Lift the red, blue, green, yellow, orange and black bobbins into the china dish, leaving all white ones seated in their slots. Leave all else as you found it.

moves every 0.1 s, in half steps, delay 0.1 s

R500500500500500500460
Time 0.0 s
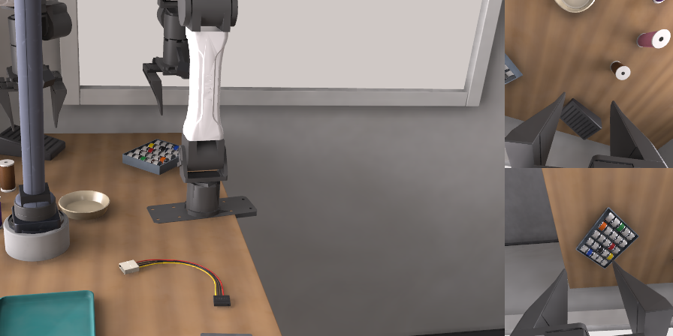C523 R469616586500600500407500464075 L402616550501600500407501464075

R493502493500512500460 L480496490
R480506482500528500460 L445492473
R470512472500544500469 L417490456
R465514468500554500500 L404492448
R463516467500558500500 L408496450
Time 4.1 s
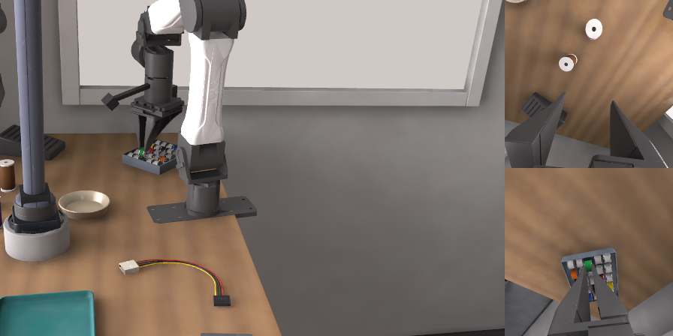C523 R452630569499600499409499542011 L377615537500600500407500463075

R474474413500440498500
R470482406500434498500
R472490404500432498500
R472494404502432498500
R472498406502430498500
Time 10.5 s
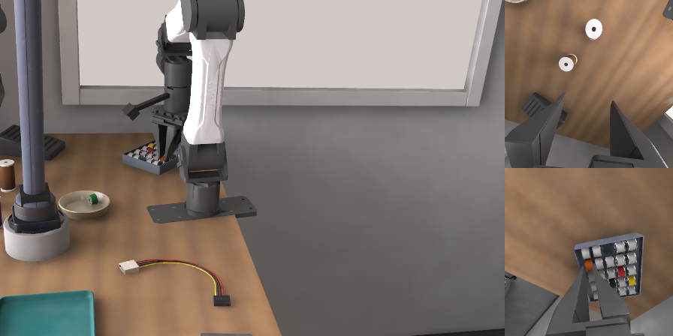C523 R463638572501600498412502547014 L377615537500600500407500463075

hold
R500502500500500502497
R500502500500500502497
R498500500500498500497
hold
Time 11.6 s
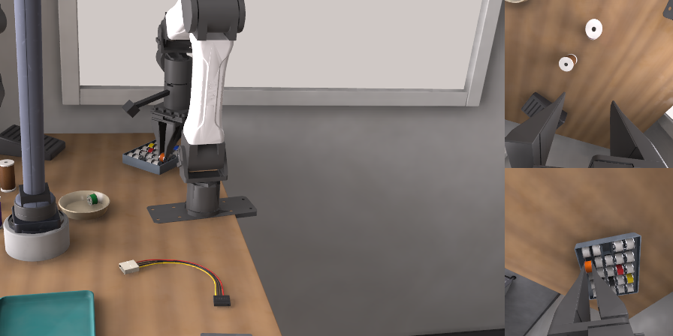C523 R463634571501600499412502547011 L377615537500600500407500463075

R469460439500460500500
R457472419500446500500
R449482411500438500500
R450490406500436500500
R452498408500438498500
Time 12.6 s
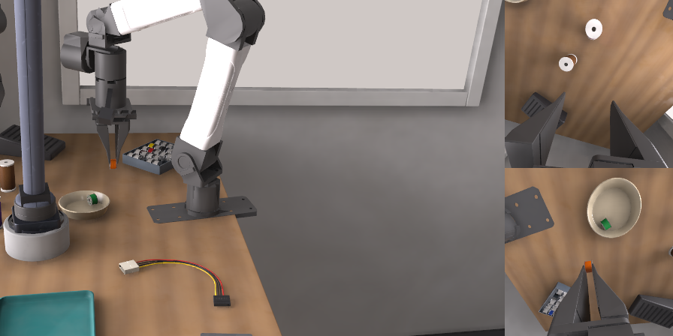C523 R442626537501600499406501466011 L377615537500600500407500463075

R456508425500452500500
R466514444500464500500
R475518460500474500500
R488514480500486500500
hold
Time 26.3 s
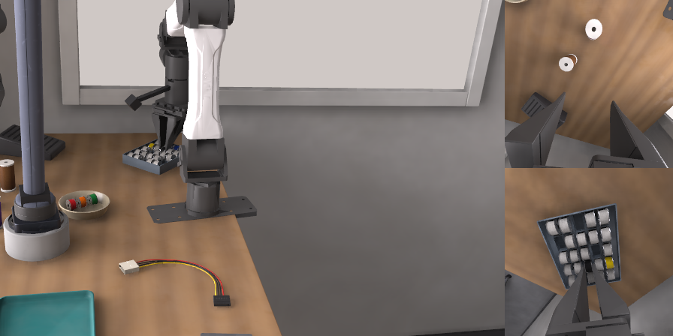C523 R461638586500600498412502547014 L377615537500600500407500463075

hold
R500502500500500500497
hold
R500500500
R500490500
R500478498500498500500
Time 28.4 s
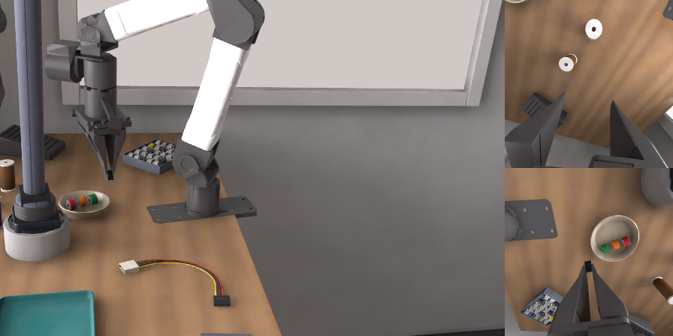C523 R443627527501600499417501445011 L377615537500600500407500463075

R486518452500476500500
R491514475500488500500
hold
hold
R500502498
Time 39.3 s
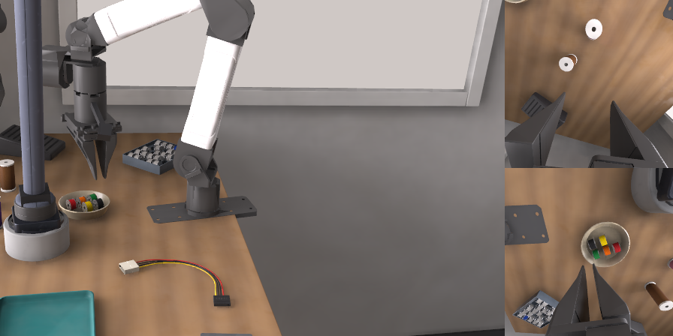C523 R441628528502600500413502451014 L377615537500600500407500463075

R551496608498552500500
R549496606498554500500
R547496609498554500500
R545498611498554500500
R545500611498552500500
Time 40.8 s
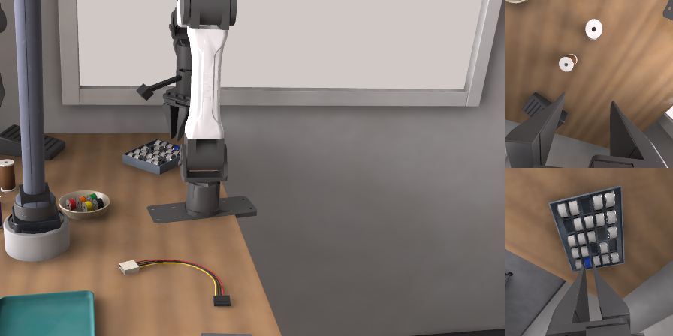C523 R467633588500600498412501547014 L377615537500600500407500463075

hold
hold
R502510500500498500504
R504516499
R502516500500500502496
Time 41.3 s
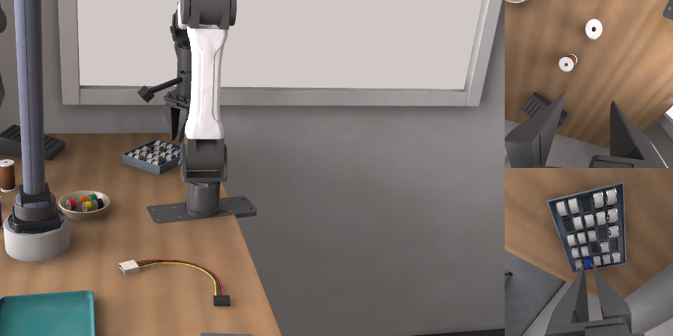C523 R467634589500600498412501548018 L377615537500600500407500463075

R500512500
R500510500
R502510500
R500510500
R498512500
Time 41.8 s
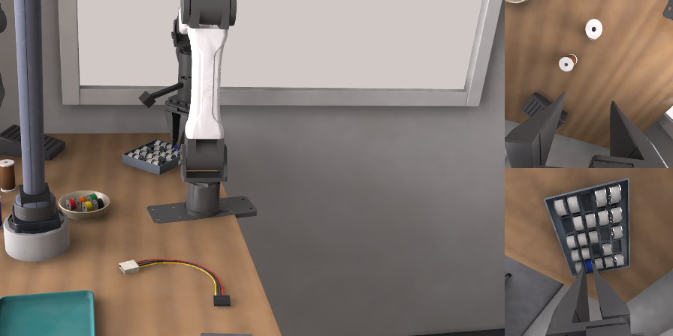C523 R468637589500600498412501548014 L377615537500600500407500463075

hold
hold
R500502500
hold
R500502500500498500497
hold
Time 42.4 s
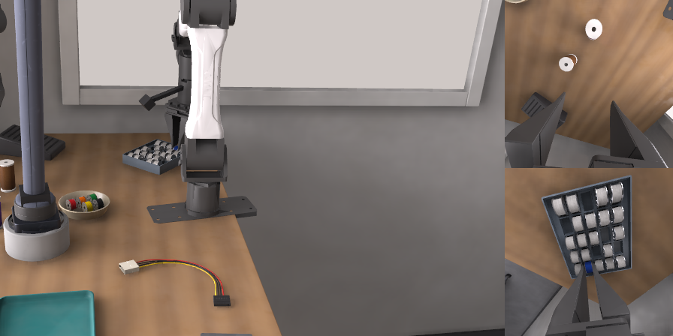C523 R468638589500600498412501548014 L377615537500600500407500463075

R500502500498500500497
hold
R500500500
R500488500500498500500
R498476498
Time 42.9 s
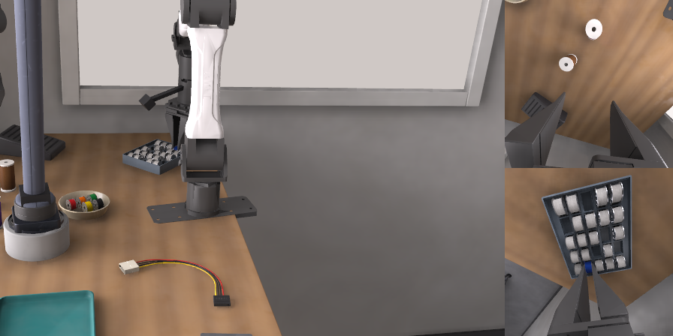C523 R468638589500600498412501548011 L377615537500600500407500463075

R494458491500496500500
R489450478500490500500
R477454448500476500500
R462466416500460500500
R456478395500452500500
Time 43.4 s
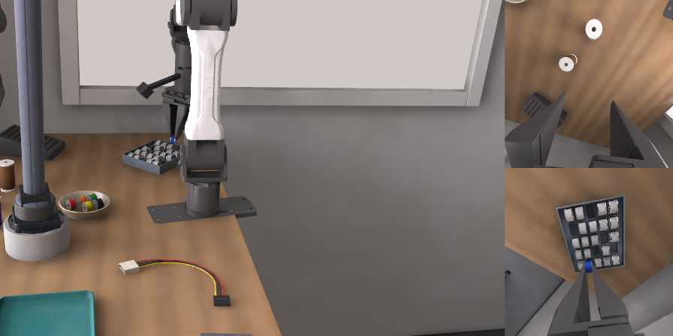C523 R465630584500600498409501542011 L377615537501600500407500463075

R454486385500450500500
R453490383500448498500
R454492385500448498500
R454494387502448498500
R457496388502450498500
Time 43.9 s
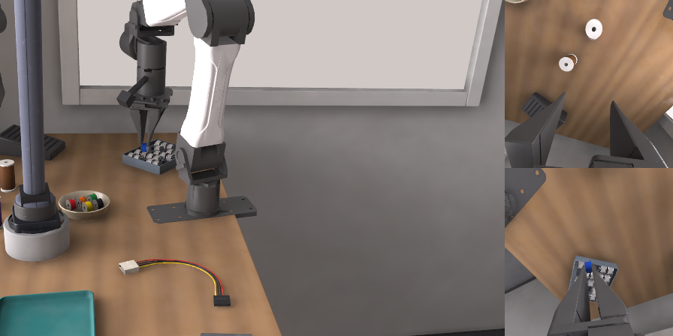C523 R452626557500600498400500497011 L377615537501600500407500463075

R456500387502450498500
R456502387502450498500
R456504387502450498500
R457504389502452498500
R458506394502454498500
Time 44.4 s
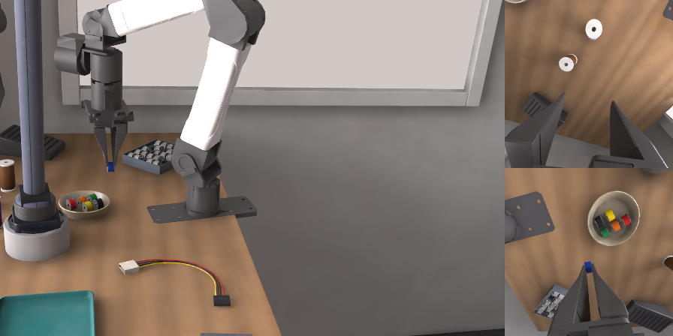C523 R441626530501600499410501456011 L377615537501600500407500463075

R462510404502458498500
R471516428502468500500
R478518453500478500500
R486514474
hold
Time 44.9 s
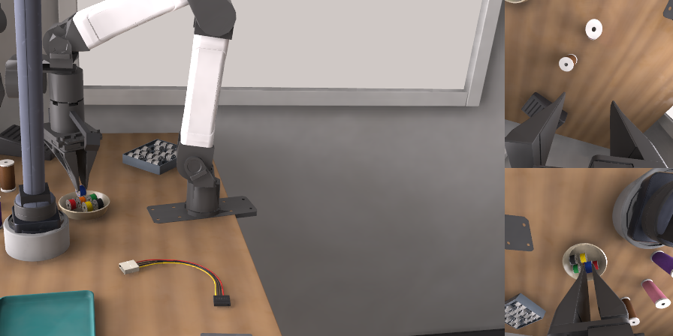C523 R434629514502600500425502434011 L377615537501600500407500463075

hold
hold
R496514501
R496526501
R498536500
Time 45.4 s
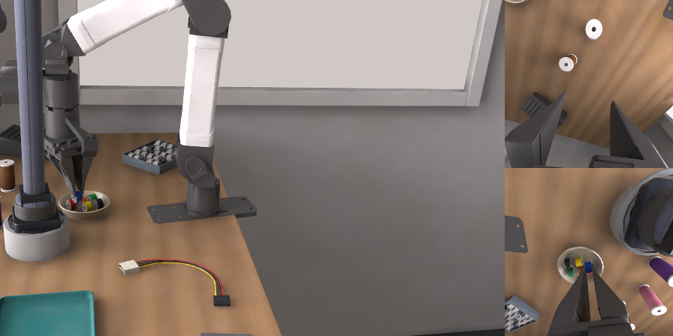C523 R433632512502600500426502433011 L377615537501600500407500463075

R498534502
R498528502
R500522502
hold
hold
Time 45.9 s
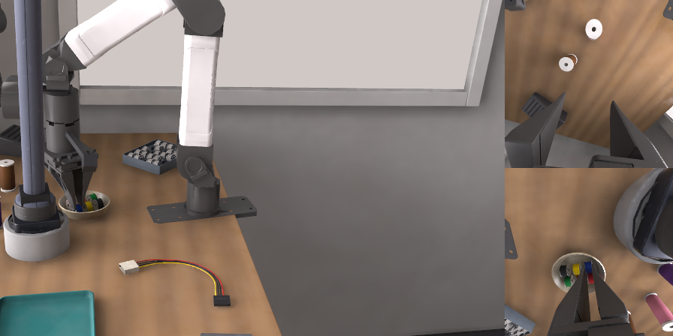C523 R433637513502600500426501433011 L377615537501600500407500463075

R500506502502498500507
hold
R498502502
R498488500
R498472500
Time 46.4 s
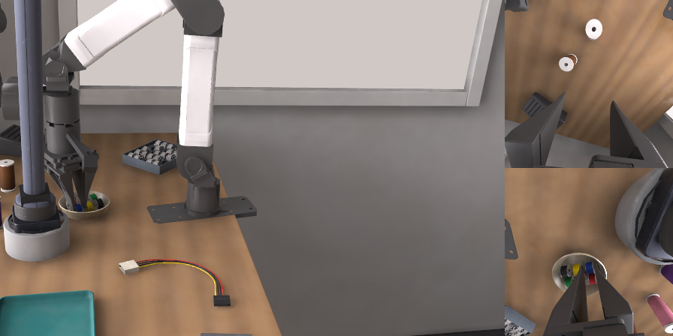C523 R433637513503600500426502433018 L377615537501600500407500463075

R498448502
R505430503
R524418507500500500500
R544414513
R554426513
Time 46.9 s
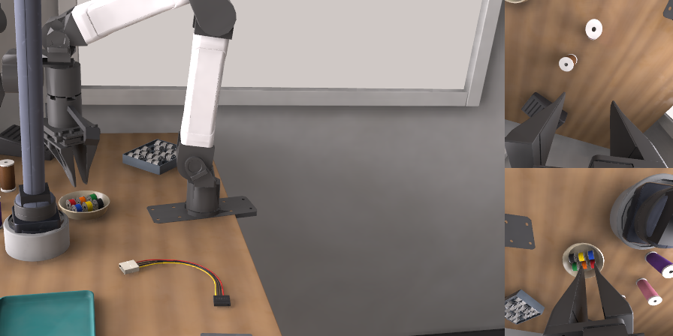C523 R435623513502600500426502433018 L377615537501600500407500463075

R550446512
R532470508
R515486503
hold
hold
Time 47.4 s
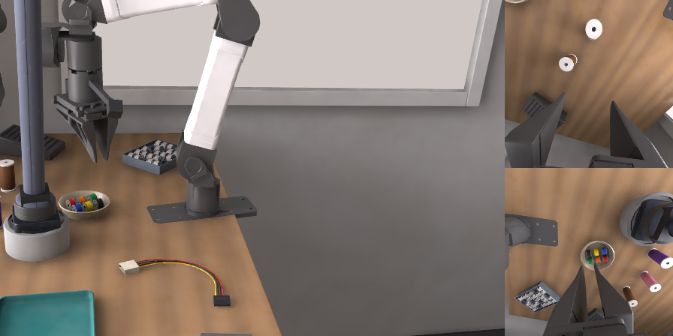C523 R443614515502600500426502433018 L377615537501600500407500463075

hold
hold
hold
hold
hold
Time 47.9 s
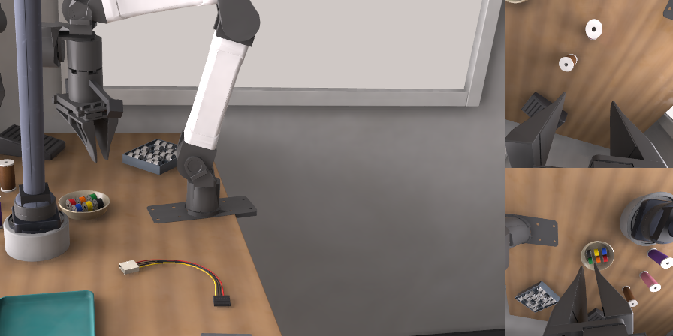C523 R443614515502600500426502433018 L377615537501600500407500463075

hold
hold
hold
hold
hold
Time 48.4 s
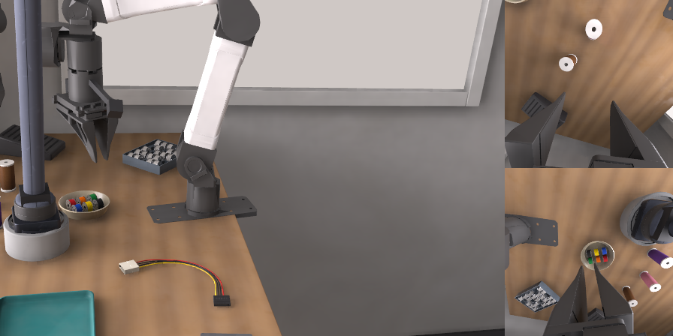C523 R443614515502600500426502433018 L377615537501600500407500463075

done
